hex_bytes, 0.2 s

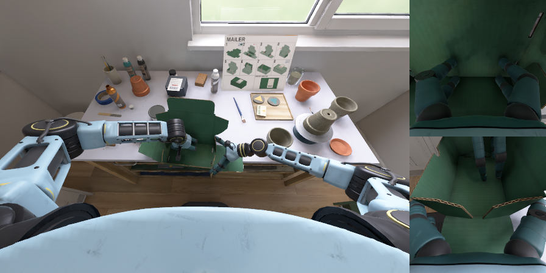R 38 617 263, -84 53 10, 11 0 99, 112, tips 18 -91 116, 19 91 116, -19 88 119, -19 -88 118. L -100 623 312, 2 98 22, -99 0 11, 70, tips 19 43 132, 19 -43 131, -19 -43 131, -19 43 131. Base. Head 1 59. Camera 1395, 0 86 51, 100 0 0

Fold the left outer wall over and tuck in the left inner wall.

80D8057F680383E80000080281D8148007DD8098007D28178008228168008008008008008006097FE7F17F6800800800800800800800800800800800800800800
